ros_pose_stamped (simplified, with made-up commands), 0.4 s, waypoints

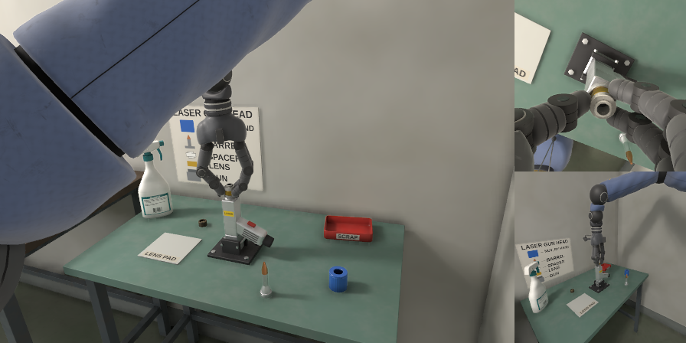R 646 -466 181, 0 -3 -100, -9 -100 3, 14, tips 0 -20 176, 15 17 178, -15 17 178. Base. Camera -152 -473 525, 93 -7 -36, -10 -99 -6
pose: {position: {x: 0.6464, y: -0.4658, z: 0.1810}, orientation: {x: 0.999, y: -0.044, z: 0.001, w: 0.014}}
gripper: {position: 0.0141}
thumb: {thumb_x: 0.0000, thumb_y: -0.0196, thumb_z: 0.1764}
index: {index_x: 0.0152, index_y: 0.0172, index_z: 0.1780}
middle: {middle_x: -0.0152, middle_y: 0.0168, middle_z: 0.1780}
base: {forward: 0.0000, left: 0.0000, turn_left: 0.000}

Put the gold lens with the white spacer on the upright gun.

pose: {position: {x: 0.6464, y: -0.4661, z: 0.1896}, orientation: {x: 0.999, y: -0.044, z: 0.001, w: 0.014}}
gripper: {position: 0.0201}
thumb: {thumb_x: 0.0000, thumb_y: -0.0232, thumb_z: 0.1767}
index: {index_x: 0.0152, index_y: 0.0207, index_z: 0.1782}
middle: {middle_x: -0.0152, middle_y: 0.0211, middle_z: 0.1781}
